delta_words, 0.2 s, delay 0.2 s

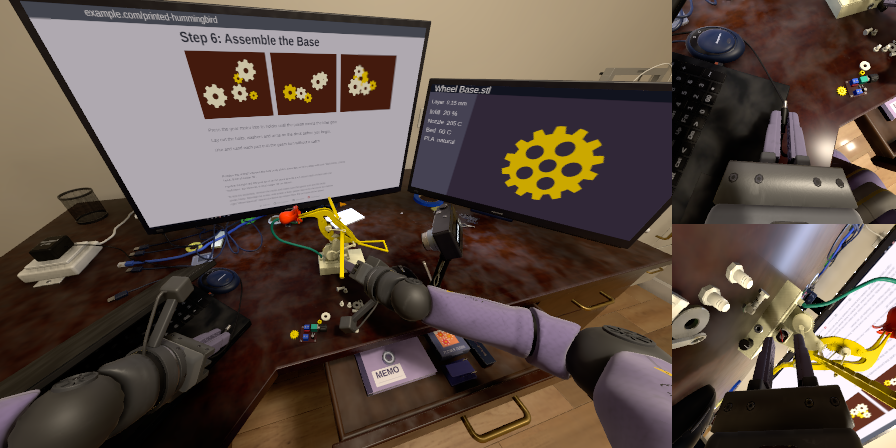R 32 375 370, -51 38 77, -69 -72 -10, 22. L -193 360 196, 18 64 75, 95 8 -29, 7. Head -15 34. Camera 423, 0 56 83, 100 0 0

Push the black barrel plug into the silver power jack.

R left 6 down 6 away 13 L right 0 close 7
